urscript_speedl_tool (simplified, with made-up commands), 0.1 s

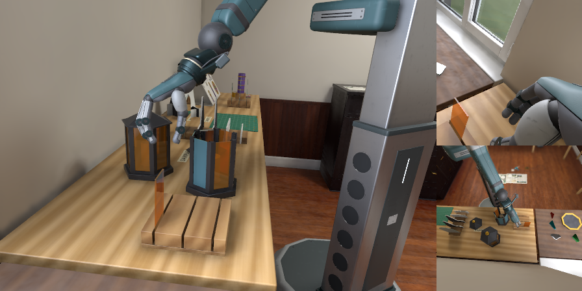R -101 192 589, 5 96 -29, -97 -2 -25, 32, tips 15 23 125, 21 70 125, 4 70 125. Base. Camera 1123, 2 33 94, 100 -5 0

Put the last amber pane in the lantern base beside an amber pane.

speedl(in_tool([0.000, 0.000, 0.000, 0.00, 0.00, 0.00]), a=5)
rq_move(170)
set_thumb([0.000, 0.000, 0.000])
set_index([0.000, 0.000, 0.000])
set_middle([0.000, 0.000, 0.000])
set_base([-0.105, 0.001, -0.12])
